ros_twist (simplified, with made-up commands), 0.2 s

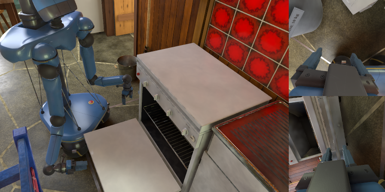R 341 -408 246, 79 57 -23, -18 -14 -97, 38. L 393 232 325, 0 0 -100, -21 -98 0, 94. Camera 923 -1061 1564, -21 73 -65, 95 31 4

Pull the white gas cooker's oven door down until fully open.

right_twist: {linear: {x: -0.060, y: -0.041, z: 0.049}, angular: {x: -0.12, y: 0.18, z: -0.01}}
right_gripper: {position: 0.038}
left_twist: {linear: {x: 0.000, y: 0.000, z: 0.000}, angular: {x: 0.00, y: 0.00, z: 0.00}}
left_gripper: {position: 0.094}
